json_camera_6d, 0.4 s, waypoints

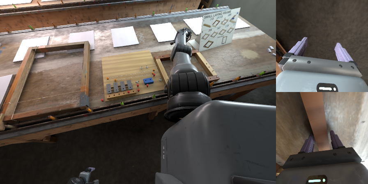R 370 -350 982, 0 50 87, -22 -85 48, 54. L -316 568 678, 0 50 87, -12 86 -49, 94. Base. Head -83 60. Camera 1489, 0 -50 -87
{"right": {"position": [0.370, -0.350, 0.982], "rotation": [-0.975, 0.194, -0.106, -0.220, -0.847, 0.484], "gripper": 0.054}, "left": {"position": [-0.316, 0.568, 0.678], "rotation": [0.993, 0.104, -0.060, -0.120, 0.862, -0.493], "gripper": 0.094}, "base": [0.000, 0.000, 0.000], "head": [-1.451, 1.052]}

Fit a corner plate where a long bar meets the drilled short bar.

{"right": {"position": [0.369, -0.361, 0.962], "rotation": [-0.975, 0.194, -0.105, -0.220, -0.847, 0.484], "gripper": 0.054}, "left": {"position": [-0.316, 0.568, 0.678], "rotation": [0.993, 0.104, -0.060, -0.120, 0.862, -0.493], "gripper": 0.094}, "base": [0.000, 0.000, 0.000], "head": [-1.451, 1.052]}
